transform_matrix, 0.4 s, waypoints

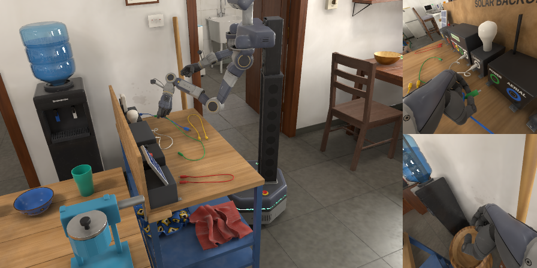R 446 -273 152, 58 58 -57, 71 -71 0, 12, tips 17 28 106, 17 66 108, 6 44 74, -10 40 66, -21 40 59. L 571 234 73, 41 4 -91, 11 -99 0, 0, tips 18 -37 106, 18 -58 108, 6 -45 63, -10 -43 56, -22 -42 51. Base. Camera 261 1888 815, 4 -89 -46, -100 -1 -6
right matrix: 0.405 0.707 0.580 0.446 0.408 -0.707 0.577 -0.273 0.818 0.002 -0.575 0.152; gripper: 0.012; thumb: 0.017 0.028 0.106; index: 0.017 0.066 0.108; middle: 0.006 0.044 0.074; ring: -0.010 0.040 0.066; little: -0.021 0.040 0.059
left matrix: 0.903 0.110 0.415 0.571 0.100 -0.994 0.045 0.234 0.417 0.001 -0.909 0.073; gripper: 0.000; thumb: 0.018 -0.037 0.106; index: 0.018 -0.058 0.108; middle: 0.006 -0.045 0.063; ring: -0.010 -0.043 0.056; little: -0.022 -0.042 0.051
base: 0.000 0.000 0.000

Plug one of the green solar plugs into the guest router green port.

right matrix: 0.405 0.707 0.579 0.446 0.409 -0.707 0.577 -0.272 0.818 0.003 -0.575 0.152; thumb: 0.017 0.028 0.107; middle: 0.006 0.044 0.075
left matrix: 0.840 0.390 0.377 0.594 0.355 -0.921 0.161 0.254 0.410 -0.001 -0.912 0.052; thumb: 0.021 -0.057 0.093; index: 0.022 -0.038 0.095; little: -0.021 -0.041 0.051
